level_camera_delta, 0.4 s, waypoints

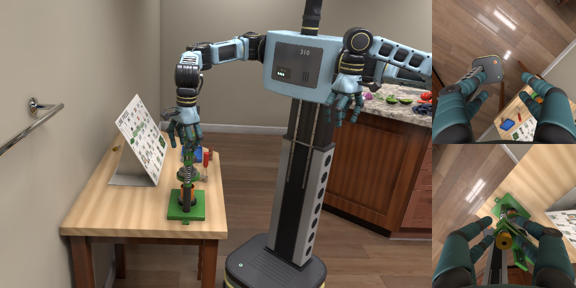R -73 421 977, -1 100 1, -72 -2 69, 36, tips 19 -26 131, 19 26 131, -19 27 131, -19 -27 131. L 382 290 932, 1 100 0, -80 1 -60, 54, tips 18 35 131, 19 -35 131, -19 -36 131, -19 35 131. Base. Camera 1455, 2 39 92, 100 -6 0

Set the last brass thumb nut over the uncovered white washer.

R499501502500500500500t500500500i500501500m500500500r500500500 Li500500500m500501500r500500500 B500500500
